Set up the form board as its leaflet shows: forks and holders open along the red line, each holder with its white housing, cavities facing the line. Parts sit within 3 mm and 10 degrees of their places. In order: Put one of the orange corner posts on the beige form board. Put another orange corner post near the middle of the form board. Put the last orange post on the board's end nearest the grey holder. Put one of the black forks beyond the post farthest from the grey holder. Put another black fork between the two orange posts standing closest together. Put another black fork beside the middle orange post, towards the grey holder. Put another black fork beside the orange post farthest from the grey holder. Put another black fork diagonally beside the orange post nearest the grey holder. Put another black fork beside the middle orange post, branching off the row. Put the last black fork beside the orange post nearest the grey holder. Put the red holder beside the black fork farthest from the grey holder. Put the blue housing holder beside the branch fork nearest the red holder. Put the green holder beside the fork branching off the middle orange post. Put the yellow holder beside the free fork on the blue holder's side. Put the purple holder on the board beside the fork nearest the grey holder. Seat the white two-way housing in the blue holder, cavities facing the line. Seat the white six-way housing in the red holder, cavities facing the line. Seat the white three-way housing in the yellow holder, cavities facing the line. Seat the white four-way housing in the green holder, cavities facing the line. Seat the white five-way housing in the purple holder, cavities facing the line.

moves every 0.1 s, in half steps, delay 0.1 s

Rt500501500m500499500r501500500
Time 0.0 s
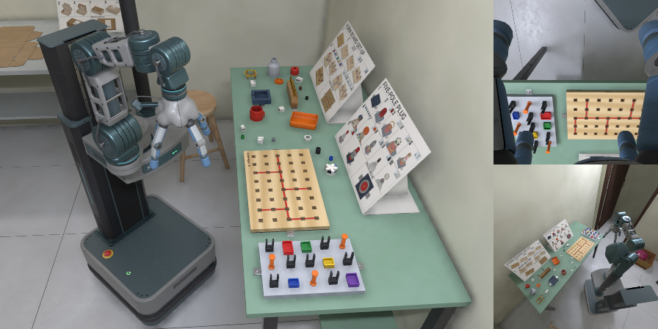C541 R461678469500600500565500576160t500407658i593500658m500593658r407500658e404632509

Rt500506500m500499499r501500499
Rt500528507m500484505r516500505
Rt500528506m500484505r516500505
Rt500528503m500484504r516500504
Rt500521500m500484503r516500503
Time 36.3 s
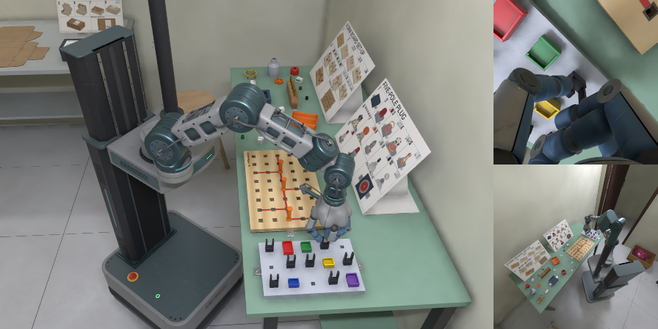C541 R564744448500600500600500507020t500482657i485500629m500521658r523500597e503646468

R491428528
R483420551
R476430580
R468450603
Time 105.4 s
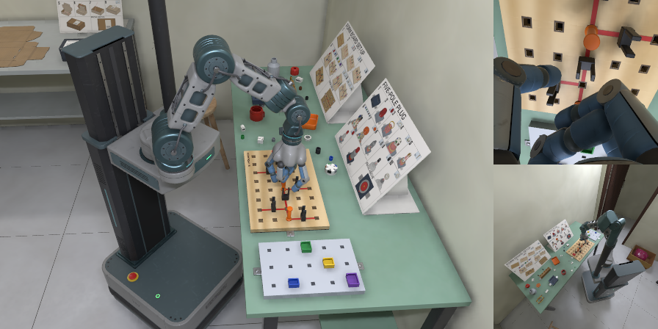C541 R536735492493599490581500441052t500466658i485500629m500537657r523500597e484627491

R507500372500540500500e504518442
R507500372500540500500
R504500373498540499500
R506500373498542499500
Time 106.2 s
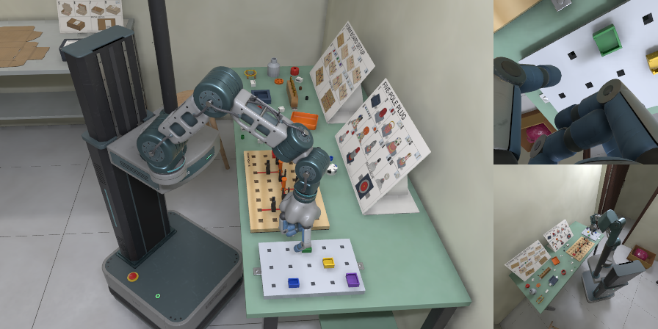C541 R538736437488599496533500406052t500466658i485500629m500537657r523500597e489636466

R505548407498532499500
R504560436498524499500
R504558468498512499500
R502548488498504499500
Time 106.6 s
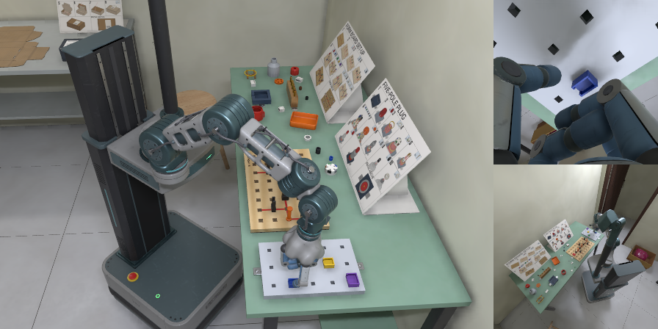C541 R538745417487599499509500400052t500466658i485500629m500537657r523500597e495647454

R502528501
hold
hold
hold
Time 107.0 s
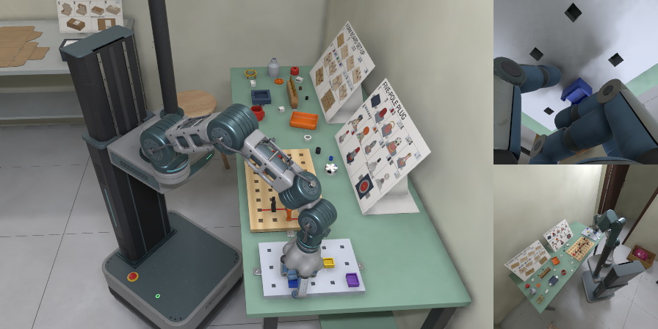C541 R539752416487599499507500400052t500466658i485500629m500537657r523500597e497651453

hold
Rt500511501m500494501
hold
Rt500512500m500494501
Rt500509499m500494501
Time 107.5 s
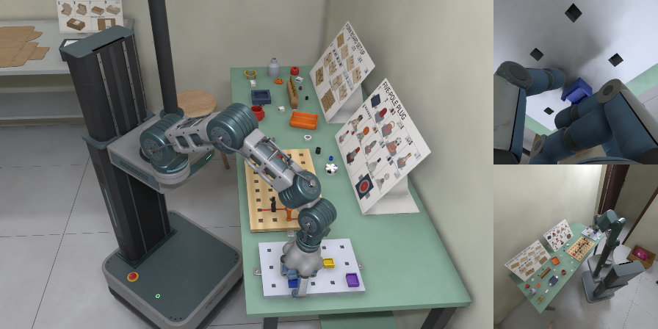C541 R539752416487599499508500400041t500474659i485500629m500533658r523500597e497650453

Rm500494501
Rm500493500
Rm500492499
Rm500492499
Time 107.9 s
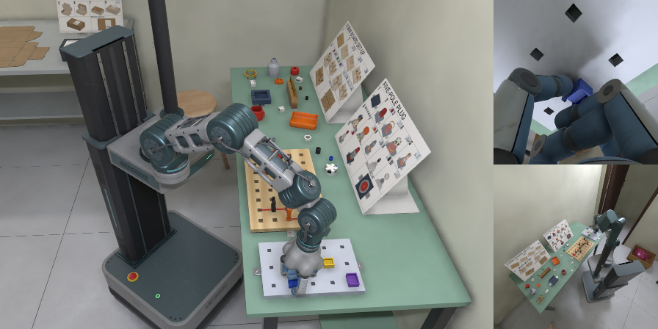C541 R539752416487599499508500400025t500482658i485500629m500526659r523500597e497650453

Rm500494499
hold
Rm500495499
Rm500494498
